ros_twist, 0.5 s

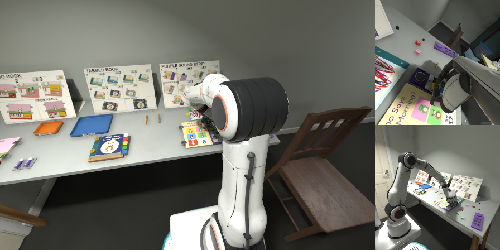R 574 -115 30, 3 1 -100, -8 -100 -1, 4, tips 24 48 155, 26 83 157, 9 64 89, -14 60 80, -31 59 72. Base. Camera 22 141 639, 70 -13 -70, -19 -98 0

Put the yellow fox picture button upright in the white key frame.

twist: {linear: {x: 0.000, y: 0.000, z: -0.011}, angular: {x: -0.05, y: -0.05, z: -0.02}}
gripper: {position: 0.000}
thumb: {thumb_x: 0.000, thumb_y: 0.000, thumb_z: 0.000}
index: {index_x: 0.000, index_y: 0.000, index_z: 0.000}
middle: {middle_x: 0.000, middle_y: 0.000, middle_z: 0.000}
ring: {ring_x: 0.000, ring_y: 0.000, ring_z: 0.000}
little: {little_x: 0.000, little_y: 0.000, little_z: 0.000}
cmd_vel: {linear: {x: 0.000, y: 0.000}, angular: {z: 0.000}}
